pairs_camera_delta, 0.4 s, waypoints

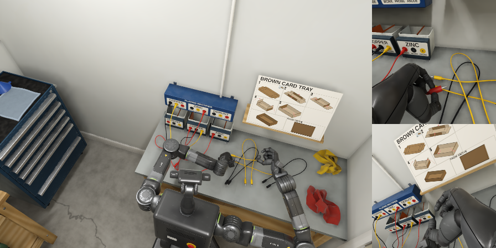R 377 153 1411, -70 -21 68, 64 -62 46, 9, tips 17 29 106, 18 64 108, 6 43 74, -10 40 66, -22 39 59. L 294 239 1729, 55 42 72, 17 79 -59, 1, tips 18 -34 106, 18 -57 108, 7 -44 64, -10 -41 57, -21 -40 52. Base. Camera 1602, -1 -59 -81

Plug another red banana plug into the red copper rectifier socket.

R: position x=+0 y=+0 z=+0 thumb thumb_x=+0 thumb_y=+0 thumb_z=+0 index index_x=+0 index_y=+0 index_z=+0 middle middle_x=+0 middle_y=+0 middle_z=+0 ring ring_x=+0 ring_y=+0 ring_z=+0 little little_x=+0 little_y=+0 little_z=+0 | L: position x=+0 y=-47 z=-69 rotation rx=+2.0 ry=+1.3 rz=-10.9 grip=-1 thumb thumb_x=+0 thumb_y=-4 thumb_z=-2 index index_x=+1 index_y=+5 index_z=-2 middle middle_x=+0 middle_y=-1 middle_z=-1 ring ring_x=-1 ring_y=-1 ring_z=-1 little little_x=+0 little_y=-1 little_z=-1 | base forward=+0 left=+0 turn_left=+0.0
